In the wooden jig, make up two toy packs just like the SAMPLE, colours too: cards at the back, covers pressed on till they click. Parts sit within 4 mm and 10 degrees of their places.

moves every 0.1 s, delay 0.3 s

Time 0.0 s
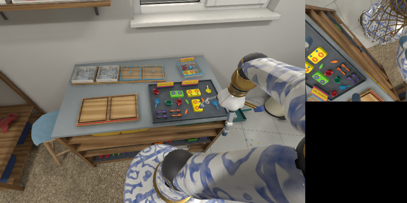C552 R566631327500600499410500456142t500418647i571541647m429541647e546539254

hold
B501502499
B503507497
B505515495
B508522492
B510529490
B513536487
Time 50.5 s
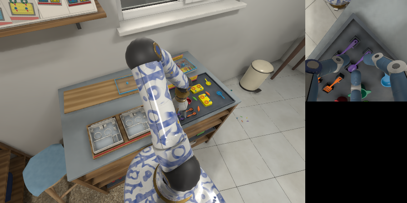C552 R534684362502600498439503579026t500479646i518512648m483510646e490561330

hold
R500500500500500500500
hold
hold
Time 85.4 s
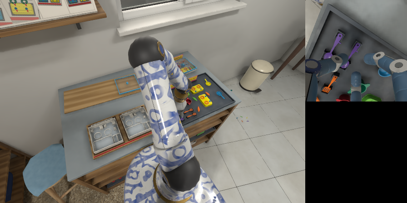C552 R531685366500600506450495587028t500479647i519511647m481511647e492560330

R499500498501467484500t500502500i498499500m502499500
R499500498500468484500t500502499i498499499m502499499
R499500498498469484500t500505498i495497498m505497498
R499501498496469483500t500501500i500499500m501500500
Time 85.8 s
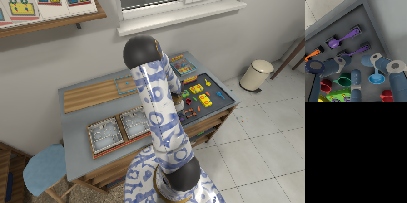C552 R531685365516598514415506553018t500483646i515509646m485508646e490556326

R498501498496469482500t500502500i497498499m503498499
R499501498495470481500t500497502i502502502m498501502
R499502497493471481500t500498501
R499502497492471480500
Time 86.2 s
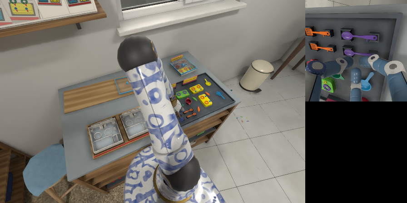C552 R532685365531593521405530508012t500486645i512507645m488507645e487555323

R500501497491472480500
R500501498492479484500i501500500
R500501499496490492500
hold
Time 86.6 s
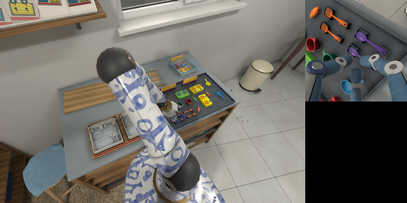C552 R532685364545585528424553463016t500484647i514508647m487508647e474561320

hold
hold
R501507501501501500500
R501513503
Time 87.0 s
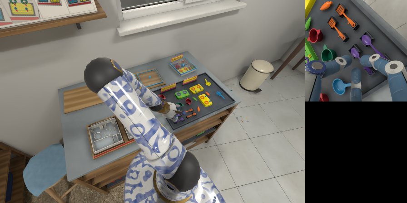C552 R532685364550581531436558450016t500484647i514508647m486508647e465566317

R500515503500501500500e504509514
R500513501e505507512
R500508499e503504507
Rm499501500e503502504
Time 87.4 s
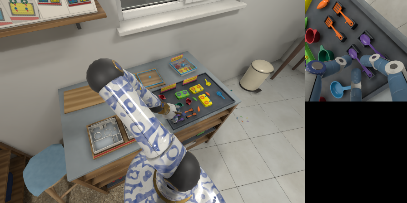C552 R532689365550581531435559451016t500484647i514508647m486508647e465569319

R500504500i503507503m499503501
Ri504508503m498505501
R501502500i504509503
R501499500i505510504m497506502
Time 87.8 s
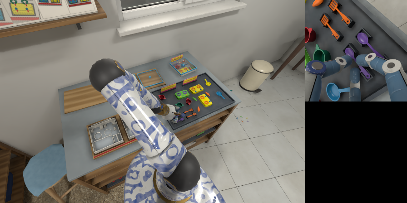C552 R532691365551581530435559451013t500484647i513501644m487505646e466571322

R500495499501501500500t500503500i502509503m500503502
R500494498500503500500t500502499i498504500m501500500
R500494499499506501500t500506498i492498497m507495497
R501496501498510502500t500506497i491494495m509494495
R502498501498514503500
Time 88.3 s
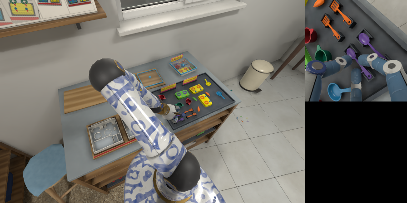C552 R532690365551581530435559452016t500484647i514506647m486509647e465570321

R502499500498515503500t500497502i503501502m497502502
R502499500497514503500t500499501i500500501m500500501
R501499501497512503500t500497502i504503503m496502503
R501500501498508502500
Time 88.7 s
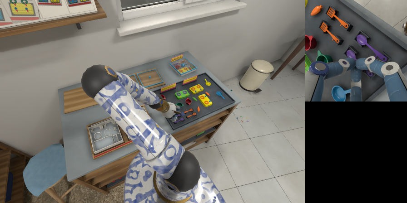C552 R532688365552583521427556460001t500491644i507504643m493504643e460574318

R501502500
R500505500500501500500
R500505500
R500504500
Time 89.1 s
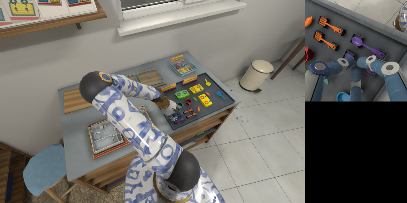C552 R533688365551585509419552472008t500488646i510506646m490506646e457579319

R501503500
hold
R500501500m500501500
hold
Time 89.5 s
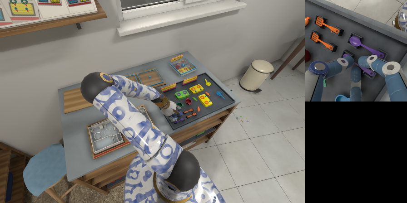C552 R533690365551585509419552473010t500487646i511507647m489506647e457581320

hold
Rt500503500i497499500m502500500
Rt500505500i496498500m504499500
Rt500505500i499500500m502500501
R501500500m499502500
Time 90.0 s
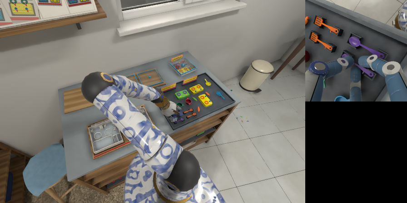C552 R533690365551585509419552473010t500487647i511506647m489505646e457581320

Rt500503498i494497497m505499497
hold
Rm505498498
Ri495498498
Ri496499498
hold
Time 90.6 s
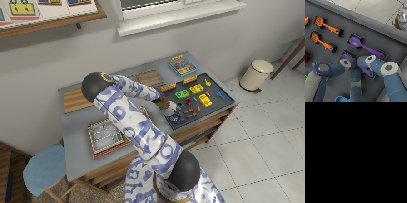C552 R533690365551585509419552473004t500492646i510504646m490505646e457581320

R500501500
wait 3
R500500500
R500499500
R500498500
R501497500
R501496500
R500495500i495499498
R500494500
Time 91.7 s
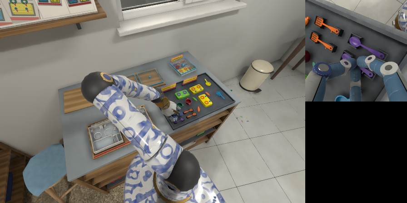C552 R533690365551585509419552472003t500492645i510504646m490505646e457581320

hold
R500498500
hold
R500500500
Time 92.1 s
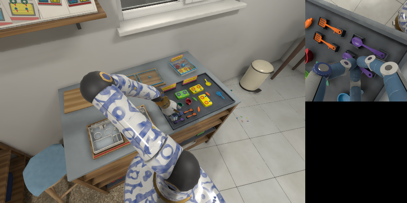C552 R533688365551585509419552472003t500492645i510504646m490504646e457579319

R500499500
R500491500
R500481500
R489475498502500502500
R473475494503500503500
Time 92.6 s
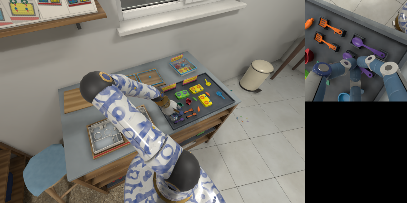C552 R533687365551585509419552472003t500492645i510504646m490504646e457579319

R458482490504499503500e482491457
R447493488505499504500e479498453
R442499487505500505500e481500453
R440500487505500506500e485500454
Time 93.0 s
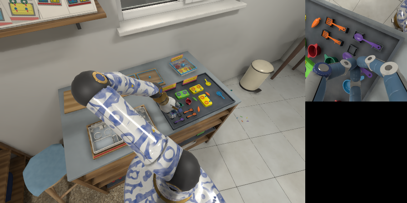C552 R527678363549587511417550474003t500492645i509504646m490504646e455572310

R440500487506499507500e488501454
R440500486506499507500
R440500486506500507500
R440501487507500507500e496505459
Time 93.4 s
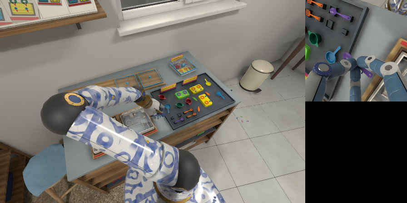C552 R503676359542589519414546477003t500492645i509504646m490504646e447571290

R440501487507499508500e496509460
R440501487507499508500
R441500487506499507500
R441500487506499507500e499515468
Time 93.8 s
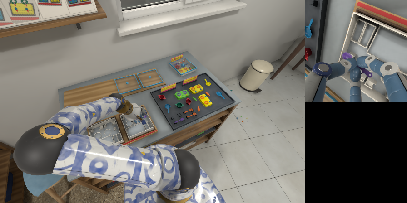C552 R477676353533590529410540481003t500492645i509504646m490504646e444573270

R441501486506499507500e498520470
R441501486505499507500e498520475
R444501488505499506500
R449501490504500505500
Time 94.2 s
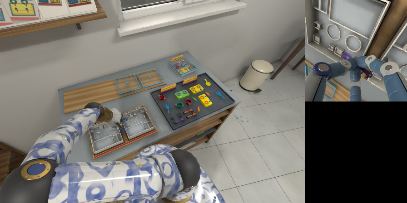C552 R451676348524589538407532483003t500492645i509504646m490504646e443579254

R459504492503500504500
R469508494502499503500i496498498
R482507496501499502500
R493503499t500501501i499499501m501500501
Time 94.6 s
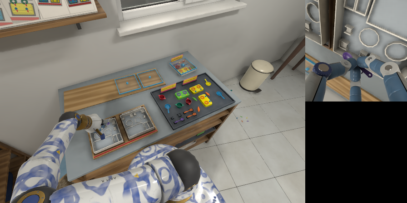C552 R427676343516588545405526485002t500492645i509504646m491504646e442588245

Rt500503501i497499501m502499501
Ri496498501m503498501
R500500500t500502500i497499499
Rt500505498i493496496m506496497
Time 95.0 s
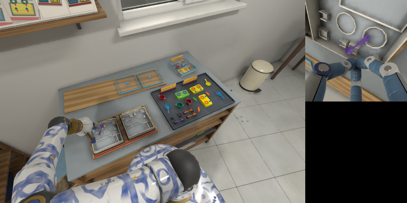C552 R418679341514587547404523485001t500492646i508504646m492504646e441592244

Rm507496496
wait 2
R503499499500487495500t500504498i494496497m505497497
R506499498500474489500t500499499i499499498m501499498
R506499498500469486500t500494499i504502499m496502499
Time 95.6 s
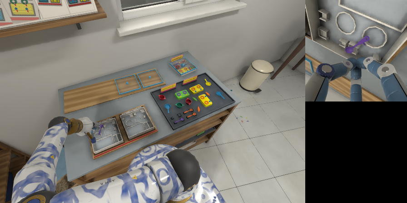C552 R418679341513587547404523484000t500493647i506504648m493504648e441592244

R505500498500469486500t500492499i506503499m494503499e506484501
R505500498500469485500m495503500e506485501
R506500498500469485500e506485503
R505500499501469485500e506485504
